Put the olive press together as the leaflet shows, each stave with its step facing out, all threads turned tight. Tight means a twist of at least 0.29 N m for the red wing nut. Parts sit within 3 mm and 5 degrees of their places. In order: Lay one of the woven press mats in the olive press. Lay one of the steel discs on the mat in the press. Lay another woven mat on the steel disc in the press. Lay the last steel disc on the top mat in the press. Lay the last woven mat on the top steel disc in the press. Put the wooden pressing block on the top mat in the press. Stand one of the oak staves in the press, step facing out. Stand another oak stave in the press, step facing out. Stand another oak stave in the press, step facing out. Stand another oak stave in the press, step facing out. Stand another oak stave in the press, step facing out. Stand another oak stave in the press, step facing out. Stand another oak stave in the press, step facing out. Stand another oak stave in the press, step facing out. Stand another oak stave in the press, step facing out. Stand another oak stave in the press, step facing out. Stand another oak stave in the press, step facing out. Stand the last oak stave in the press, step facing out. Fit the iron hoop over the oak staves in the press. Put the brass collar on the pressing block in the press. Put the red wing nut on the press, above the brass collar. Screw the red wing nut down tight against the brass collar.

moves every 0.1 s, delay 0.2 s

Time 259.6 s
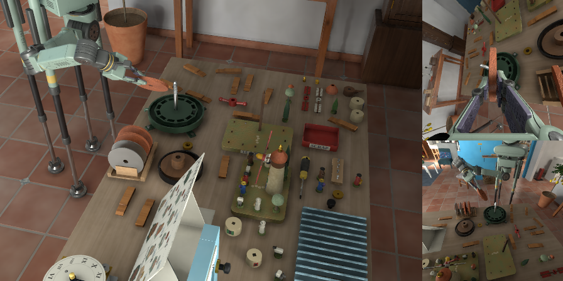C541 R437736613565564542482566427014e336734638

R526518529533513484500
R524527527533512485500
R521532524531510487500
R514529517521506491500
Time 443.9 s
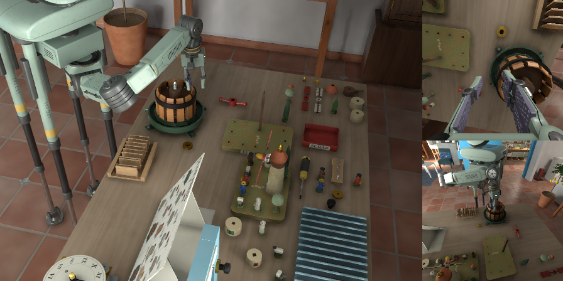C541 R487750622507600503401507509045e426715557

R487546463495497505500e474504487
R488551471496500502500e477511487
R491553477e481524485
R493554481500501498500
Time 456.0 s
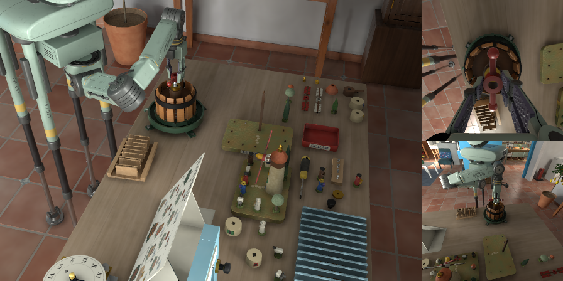C541 R467751640500600501592501461034e432716560

hold
R502501500500504499500
R502500500500521499500
R502500501500540499500
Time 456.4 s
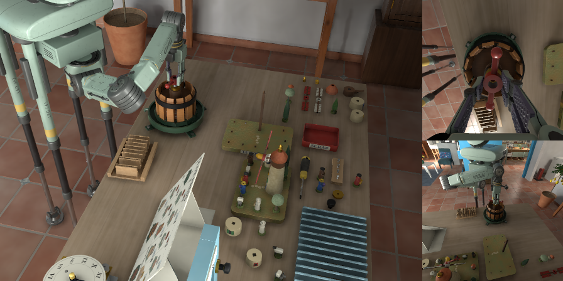C541 R466754640499600501591501459034e432717559

R502500500500548500500e489483502
R503500500499550500500e496493501
R503500500499550500500e499498501
R503500500499551499500e500499501
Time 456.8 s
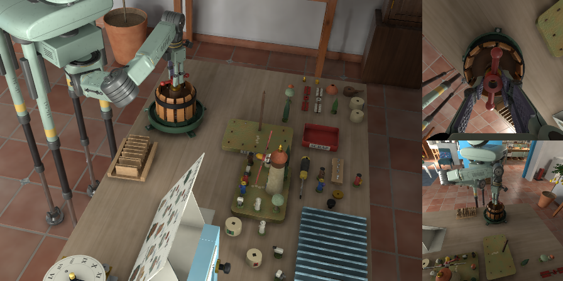C541 R466754640499600501548501412034e428711560

R503500500499550499500e499498500
R503500500499550499500e500498500
R503500500499550500500e500498501
R503500500499551500500e500497501
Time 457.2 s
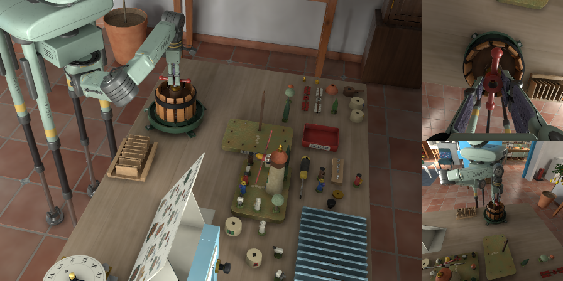C541 R466754640500600501484501401034e427711560

R503500499499550500500e500498501
R503500499499551500500e503502500
R503500499499550500500e498494502
R502500499499546500500e494488504
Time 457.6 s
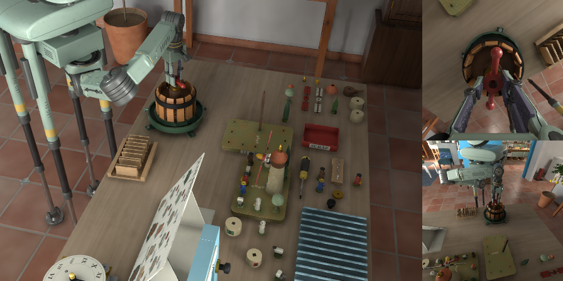C541 R466754640501600501415501447034e428711560

R502500499499530500500
R502500499499511500500
Re502501500
R502499499500501500500
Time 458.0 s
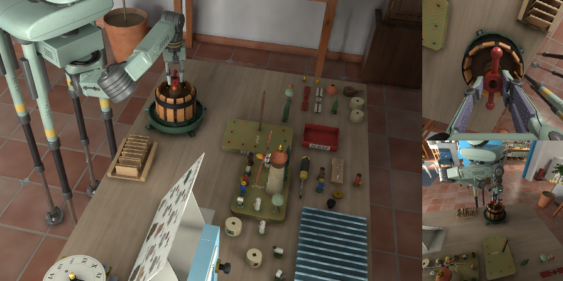C541 R466754640501600500401501488034e425707560

hold
R502500499500500500512
hold
hold
